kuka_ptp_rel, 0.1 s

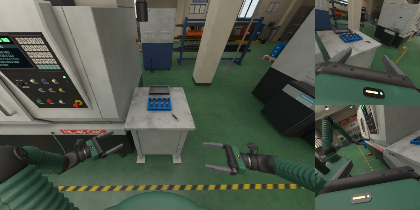R joints 85 33 36 122 41 88 44, 333 -244 295, 23 96 -17, 95 -26 -17, 110. L joints 49 30 2 129 79 76 20, 454 255 233, 65 -70 -28, -74 -67 -3, 110. Torso joints 693. Base. Head 0 42. Camera 116 -3 827, 74 0 -67, 0 -100 0

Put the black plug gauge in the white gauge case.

R: PTP_REL {A1 0.07, A2 -0.06, A3 0.00, A4 0.07, A5 -0.02, A6 0.04, A7 -0.06}
L: PTP_REL {A1 0.04, A2 -0.05, A3 -0.02, A4 0.06, A5 -0.04, A6 0.05, A7 -0.04}
SET_base({forward 18.5, left -20.5, turn_left 1.70})
